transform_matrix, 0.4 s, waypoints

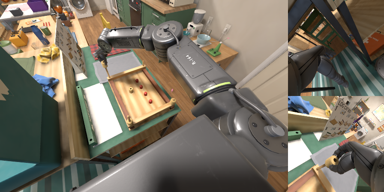R 710 -61 1019, 3 1 -100, 94 33 4, 22, tips 12 21 104, 20 57 105, 5 55 105, -8 35 48, -18 34 43. L 141 320 719, 0 0 -100, -100 0 0, 81, tips 13 10 103, 18 -89 104, 3 -90 105, -11 -90 102, -24 -88 86. Base. Camera 116 -32 1434, 50 -26 -83, -47 -88 0
right matrix: -0.332 0.943 0.034 0.710 0.943 0.332 0.010 -0.061 -0.002 0.035 -0.999 1.019; gripper: 0.022; thumb: 0.012 0.021 0.104; index: 0.020 0.057 0.105; middle: 0.005 0.055 0.105; ring: -0.008 0.035 0.048; little: -0.018 0.034 0.043
left matrix: 0.000 -1.000 -0.003 0.141 -1.000 0.000 0.000 0.320 0.000 0.003 -1.000 0.719; gripper: 0.081; thumb: 0.013 0.010 0.103; index: 0.018 -0.089 0.104; middle: 0.003 -0.090 0.105; ring: -0.011 -0.090 0.102; little: -0.024 -0.088 0.086
base: 0.000 0.000 0.000

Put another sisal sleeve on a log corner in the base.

right matrix: -0.332 0.943 0.034 0.710 0.943 0.332 0.010 -0.062 -0.002 0.036 -0.999 1.012; gripper: 0.008; thumb: 0.015 0.044 0.096; index: 0.018 0.044 0.101; middle: 0.005 0.047 0.101; ring: -0.008 0.035 0.047; little: -0.018 0.035 0.042
left matrix: 0.000 -1.000 -0.001 0.141 -1.000 0.000 0.001 0.320 -0.001 0.001 -1.000 0.719
